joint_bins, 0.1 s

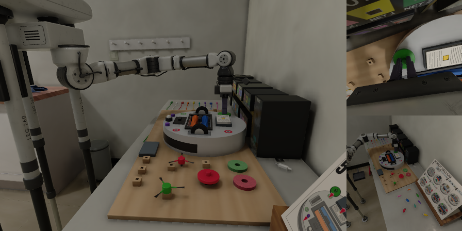R joints -55 93 88 78 87 93 158, 817 164 102, 1 0 -100, -3 -100 0, 13. Torso joints 639. Base. Camera 720 -696 339, -15 95 -29, 99 15 -2

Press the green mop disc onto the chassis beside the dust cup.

128 130 127 127 127 130 128 0 128 128 128 128
